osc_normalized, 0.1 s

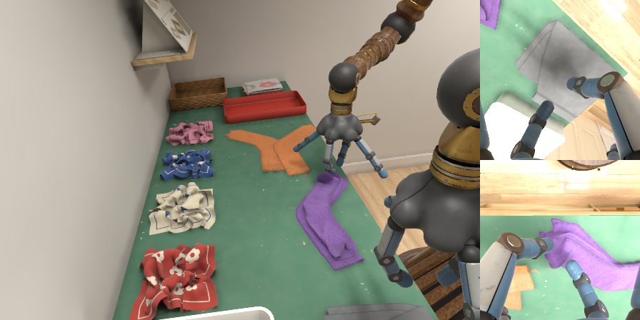R 458 -188 63, 4 4 -100, 70 71 5, 33, tips 0 -26 179, 146 0 158, 0 26 179, -146 0 157. L 517 360 229, 0 0 -100, -99 10 0, 35, tips 0 28 179, 146 0 157, 0 -27 178, -143 0 160. Base. Camera 768 649 644, -1 -85 -52, -99 7 -10

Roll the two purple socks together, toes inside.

[-0.006, 0.017, -0.014, -0.006, 0.008, -0.042, 0.55, 0.000, -0.013, 0.000, 0.000, 0.000, 0.000, 0.000, 0.013, 0.000, 0.000, 0.000, 0.000, 0.000, 0.000, 0.000, 0.000, 0.000, 0.000, 0.64, 0.000, 0.000, 0.000, 0.000, 0.000, 0.000, 0.000, 0.000, 0.000, 0.000, 0.000, 0.000, 0.000, 0.000, 0.000]
